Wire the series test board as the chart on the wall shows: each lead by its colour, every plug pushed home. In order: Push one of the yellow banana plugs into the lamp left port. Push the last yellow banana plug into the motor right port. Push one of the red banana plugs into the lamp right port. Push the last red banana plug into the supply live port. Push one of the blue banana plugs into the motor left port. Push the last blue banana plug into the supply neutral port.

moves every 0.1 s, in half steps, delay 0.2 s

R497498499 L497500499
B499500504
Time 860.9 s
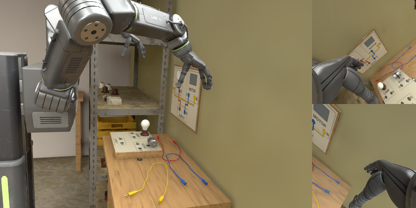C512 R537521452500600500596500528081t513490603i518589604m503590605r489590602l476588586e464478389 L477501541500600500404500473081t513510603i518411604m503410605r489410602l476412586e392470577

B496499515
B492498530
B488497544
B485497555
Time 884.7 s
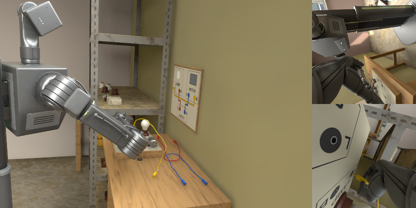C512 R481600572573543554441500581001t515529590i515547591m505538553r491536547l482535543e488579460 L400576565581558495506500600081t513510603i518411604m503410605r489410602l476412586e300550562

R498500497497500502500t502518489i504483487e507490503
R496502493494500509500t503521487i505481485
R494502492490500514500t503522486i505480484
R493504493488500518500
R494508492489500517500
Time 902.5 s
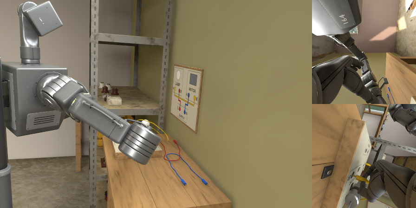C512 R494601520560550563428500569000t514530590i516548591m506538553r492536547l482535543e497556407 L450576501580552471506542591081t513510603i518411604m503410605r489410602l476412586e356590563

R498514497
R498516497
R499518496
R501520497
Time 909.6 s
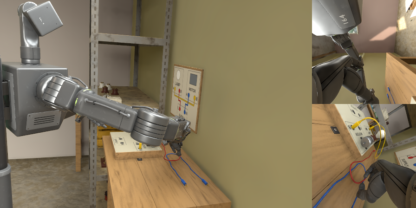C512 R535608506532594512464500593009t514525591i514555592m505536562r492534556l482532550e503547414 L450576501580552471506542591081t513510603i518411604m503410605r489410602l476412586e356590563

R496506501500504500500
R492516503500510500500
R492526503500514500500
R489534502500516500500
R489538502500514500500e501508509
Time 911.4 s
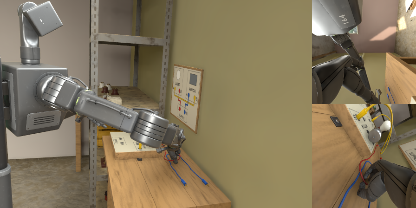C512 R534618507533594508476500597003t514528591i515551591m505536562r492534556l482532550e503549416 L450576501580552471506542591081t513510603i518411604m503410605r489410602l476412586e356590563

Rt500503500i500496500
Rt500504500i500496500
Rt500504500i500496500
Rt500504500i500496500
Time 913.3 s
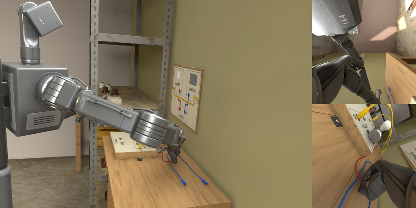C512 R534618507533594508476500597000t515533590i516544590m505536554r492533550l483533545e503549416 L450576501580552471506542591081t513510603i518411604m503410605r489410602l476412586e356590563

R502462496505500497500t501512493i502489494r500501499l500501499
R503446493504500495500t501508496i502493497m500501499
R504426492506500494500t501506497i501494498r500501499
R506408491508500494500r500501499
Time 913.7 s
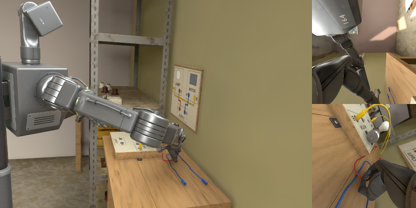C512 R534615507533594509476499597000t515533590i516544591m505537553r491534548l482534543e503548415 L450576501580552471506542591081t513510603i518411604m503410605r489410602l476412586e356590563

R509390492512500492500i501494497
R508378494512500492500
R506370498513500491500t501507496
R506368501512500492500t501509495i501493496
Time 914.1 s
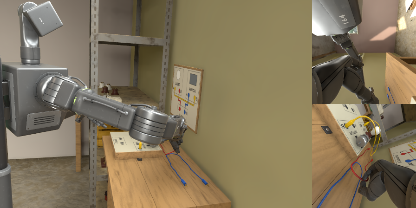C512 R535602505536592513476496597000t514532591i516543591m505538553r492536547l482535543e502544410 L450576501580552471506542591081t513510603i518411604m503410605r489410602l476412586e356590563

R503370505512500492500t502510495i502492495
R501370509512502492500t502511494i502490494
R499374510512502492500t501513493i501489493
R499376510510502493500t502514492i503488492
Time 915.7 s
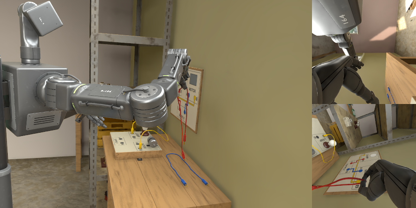C512 R537529506550581531477478595000t515533590i516544591m505538552r492536547l482535543e502529407 L450576501580552471506542591081t513510603i518411604m503410605r489410602l476412586e356590563

hold
R496488498t502514491
Rt501510494i502491495
Rt501507497i501494497
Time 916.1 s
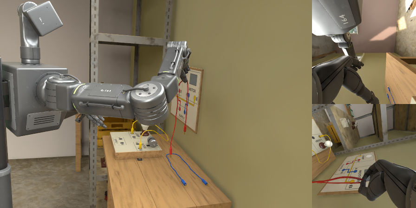C512 R537523505551580533476476594000t515533590i516544591m505538552r492536547l482535543e502528408 L450576501580552471506542591081t513510603i518411604m503410605r489410602l476412586e356590563

R497498499
hold
hold
Rt501507496
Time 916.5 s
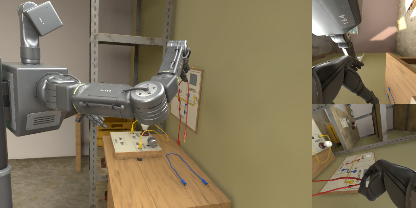C512 R537523505551580533476476594000t514533591i516544591m505538552r492536547l482535543e502528408 L450576501580552471506542591081t513510603i518411604m503410605r489410602l476412586e356590563

hold
hold
hold
hold
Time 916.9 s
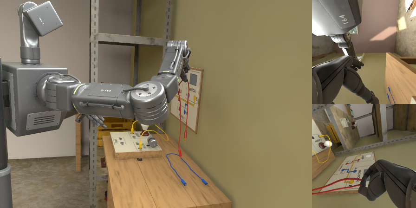C512 R537523505551580533476476594000t514532591i516544591m505538552r492536547l482535543e502528408 L450576501580552471506542591081t513510603i518411604m503410605r489410602l476412586e356590563

hold
hold
hold
hold
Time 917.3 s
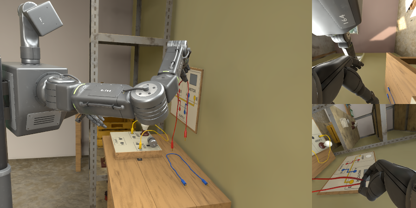C512 R537523505551580533476476594000t514532591i516544591m505538552r492536547l482535543e502528408 L450576501580552471506542591081t513510603i518411604m503410605r489410602l476412586e356590563

hold
hold
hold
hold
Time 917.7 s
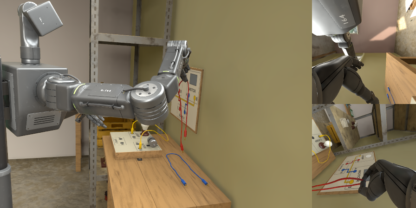C512 R537523505551580533476476594000t514532591i516544591m505538552r492536547l482535543e502528408 L450576501580552471506542591081t513510603i518411604m503410605r489410602l476412586e356590563

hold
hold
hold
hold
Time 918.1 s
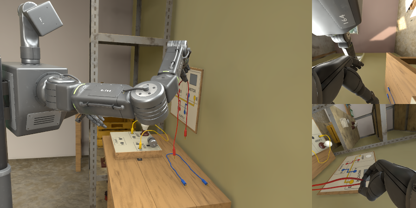C512 R537523505551580533476476594000t514532591i516544591m505538552r492536547l482535543e502528408 L450576501580552471506542591081t513510603i518411604m503410605r489410602l476412586e356590563

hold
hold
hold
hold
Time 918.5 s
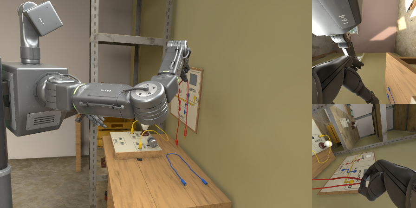C512 R537523505551580533476476594000t514532591i516544591m505538552r492536547l482535543e502528408 L450576501580552471506542591081t513510603i518411604m503410605r489410602l476412586e356590563

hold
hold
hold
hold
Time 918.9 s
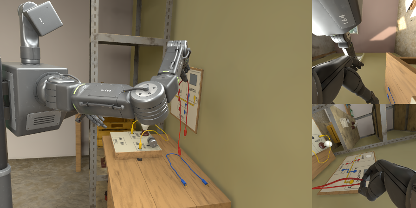C512 R537523505551580533476476594000t514532591i516544591m505538552r492536547l482535543e502528408 L450576501580552471506542591081t513510603i518411604m503410605r489410602l476412586e356590563

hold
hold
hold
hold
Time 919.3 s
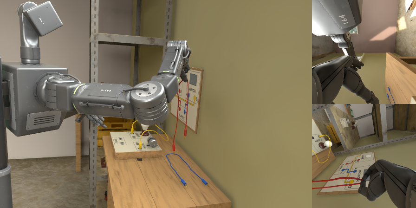C512 R537523505551580533476476594000t514532591i516544591m505538552r492536547l482535543e502528408 L450576501580552471506542591081t513510603i518411604m503410605r489410602l476412586e356590563

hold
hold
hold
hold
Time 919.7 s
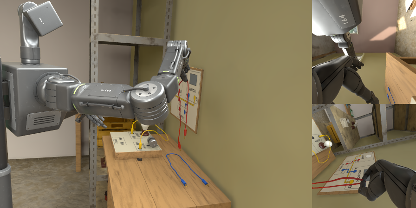C512 R537523505551580533476476594000t514532591i516544591m505538552r492536547l482535543e502528408 L450576501580552471506542591081t513510603i518411604m503410605r489410602l476412586e356590563

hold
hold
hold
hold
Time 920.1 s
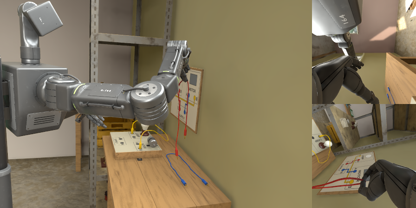C512 R537523505551580533476476594000t514532591i516544591m505538552r492536547l482535543e502528408 L450576501580552471506542591081t513510603i518411604m503410605r489410602l476412586e356590563

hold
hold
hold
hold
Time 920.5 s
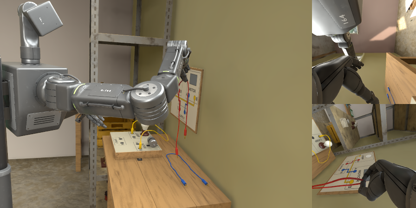C512 R537523505551580533476476594000t514532591i516544591m505538552r492536547l482535543e502528408 L450576501580552471506542591081t513510603i518411604m503410605r489410602l476412586e356590563

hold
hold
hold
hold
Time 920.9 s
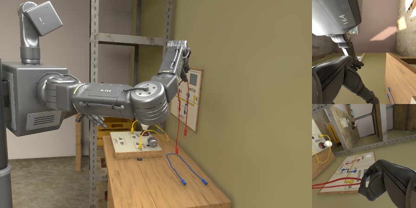C512 R537523505551580533476476594000t514532591i516544591m505538552r492536547l482535543e502528408 L450576501580552471506542591081t513510603i518411604m503410605r489410602l476412586e356590563

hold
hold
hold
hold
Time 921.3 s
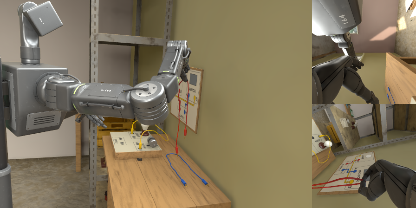C512 R537523505551580533476476594000t514532591i516544591m505538552r492536547l482535543e502528408 L450576501580552471506542591081t513510603i518411604m503410605r489410602l476412586e356590563

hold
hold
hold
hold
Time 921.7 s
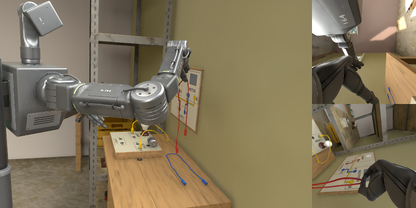C512 R537523505551580533476476594000t514532591i516544591m505538552r492536547l482535543e502528408 L450576501580552471506542591081t513510603i518411604m503410605r489410602l476412586e356590563

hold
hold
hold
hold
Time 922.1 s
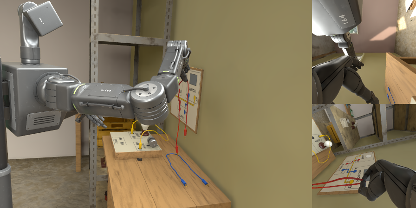C512 R537523505551580533476476594000t514532591i516544591m505538552r492536547l482535543e502528408 L450576501580552471506542591081t513510603i518411604m503410605r489410602l476412586e356590563

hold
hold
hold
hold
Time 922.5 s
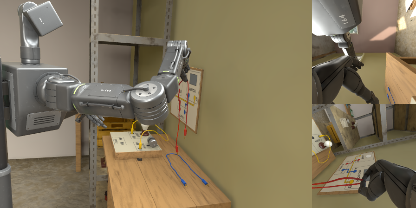C512 R537523505551580533476476594000t514532591i516544591m505538552r492536547l482535543e502528408 L450576501580552471506542591081t513510603i518411604m503410605r489410602l476412586e356590563

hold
R487498499500498500500
R477498494499496503500
R459496489499494506500
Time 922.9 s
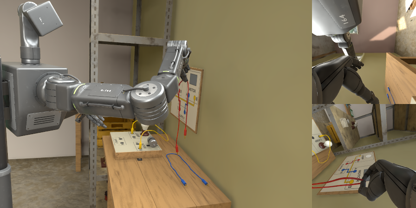C512 R537523505551580533476476594000t514532591i516544591m505538552r492536547l482535543e502528408 L450576501580552471506542591081t513510603i518411604m503410605r489410602l476412586e356590563

R442496486500490507500
R425496481501488512500
R409498479500484514500
R392498476498480518500t501509495i501493496
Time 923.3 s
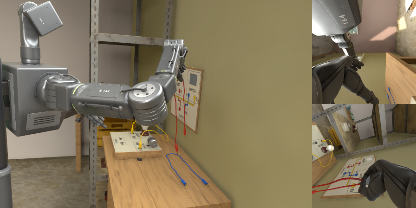C512 R531523504547581535473475593000t514532591i516544591m505538552r492536547l482535543e501528406 L450576501580552471506542591081t513510603i518411604m503410605r489410602l476412586e356590563

R382498475496476519500t502510495i502491495
R378500476496474522500t502511494i502490494
R378502476496474522500t502513493i502489493
R385508478496474522500t502514492i503488492
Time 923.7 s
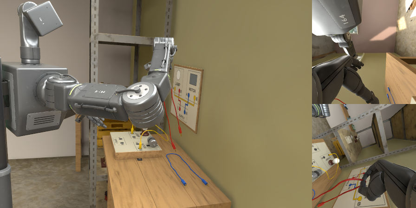C512 R514523500536585539466473590000t515533591i516544591m505538552r492536547l482535543e498528400 L450576501580552471506542591081t513510603i518411604m503410605r489410602l476412586e356590563

R394514482496476522500t502515491i503487491
R405522484496478519500
R415528484497482517500
R426534482496484515500
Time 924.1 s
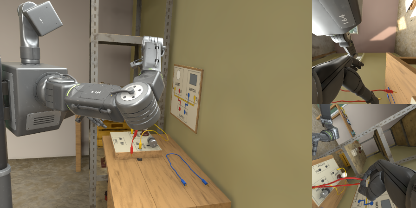C512 R496524496520589540457471586000t515533591i516544591m505538552r492536547l482535543e495528396 L450576501580552471506542591081t513510603i518411604m503410605r489410602l476412586e356590563

R437538482496486512500
R456542477497490509500
R472544473
R495544467497496502500t502513492i503488492
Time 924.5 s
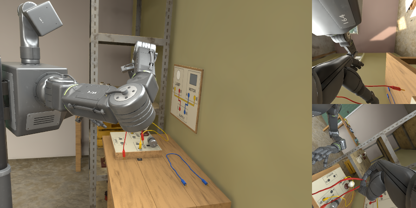C512 R484530493510591540452469582000t515533591i516544591m505538552r492536547l482535543e492528391 L450576501580552471506542591081t513510603i518411604m503410605r489410602l476412586e356590563

R513542462497498499500t501509495i502492495e463504460
R528540460494500499500t501507496i501494497
R538540456496502498500
R543540452493504497500
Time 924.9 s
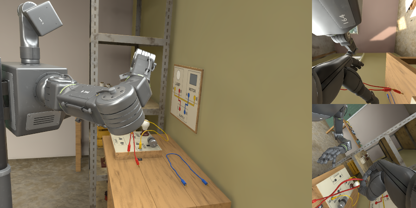C512 R484538488508592538451470582000t515533591i516544591m505538552r492536547l482535543e486528385 L450576501580552471506542591081t513510603i518411604m503410605r489410602l476412586e356590563

R544544451493504497500
R544548447492504496500
R543552445492504496500t501509495i501493496
R545556441492504496500t502510495i502491495
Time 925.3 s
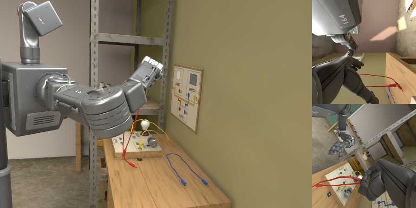C512 R491545480510593536452473584000t515532591i516544591m505538552r492536547l482535543e480529379 L450576501580552471506542591081t513510603i518411604m503410605r489410602l476412586e356589563

R545558438492506496500t502511494i502490494
R549560436491506494500t501513493i501489493
R550562435489506495500t502514492i503488492
R554568433489506495500t502515491i503487491
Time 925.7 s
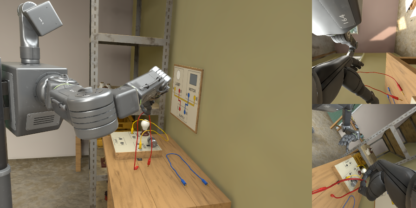C512 R499554471512594532454477586000t515533591i516543591m505538552r492536547l482535543e473528374 L450576501580552471506542591081t513510603i518411604m503410605r489410602l476412586e356589563

R554572433488506493500
R553580431488506493500
R553584431488506493500
R553592431487508494500
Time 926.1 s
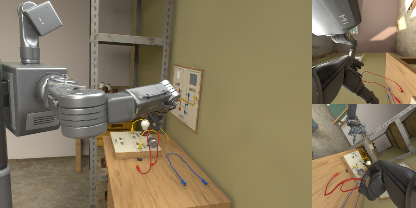C512 R509565460516595527456483588000t515533591i516543591m505538552r492536547l482535543e469528372 L450576501580552471506542591081t513510603i518411604m503410605r489410602l476412586e356589563

R554596433487508494500e502512499
R552600434488508493500e507512503
R552600434489506495500
R550604435489506495500
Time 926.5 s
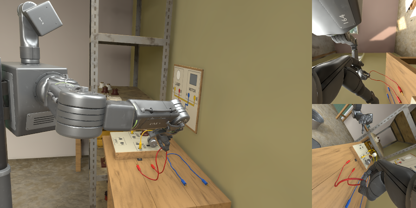C512 R518580449520596520459489591000t515533590i516543591m505538552r492536547l482535543e468528371 L450576501580552471506542591081t513510603i518411604m503410605r489410602l476412586e356589563

R549604436489506495500
R547604440489506495500
R541604446489504495500
R533594456
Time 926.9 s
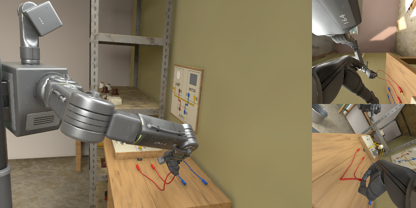C512 R527598438522596514462495592000t515533591i516543591m505538552r492536547l482535543e471530373 L450576501580552471506542591081t513510603i518411604m503410605r489410602l476412586e356590563

R524580467493502497500
R516560477
R508542487
R503524493499502498500t502512493i503489493
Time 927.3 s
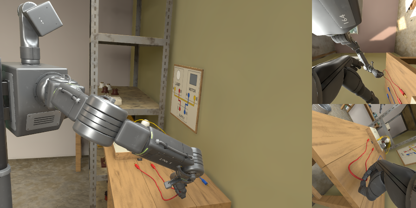C512 R533613431524597510463499593000t515533591i516543591m505538552r492536547l482535543e477533376 L450576501580552471506542591081t513510603i518411604m503410605r489410602l476412586e356590563

Rt501508495i502493496
R499502498t501507496i501494497
hold
hold
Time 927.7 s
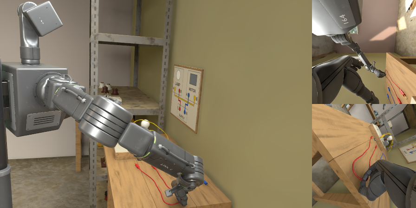C512 R534617430524597510464500593000t515533591i516543591m505538552r492536547l482535543e479534378 L450576501580552471506542591081t513510603i518411604m503410605r489410602l476412586e356590563

hold
Rt501505497i501496498m500500501
Rt500498499i500504500m500498503r500500503l500500502
Rt499490500i498513500m500500505r500498507l501498506
Rt500487500i498516500m500501507
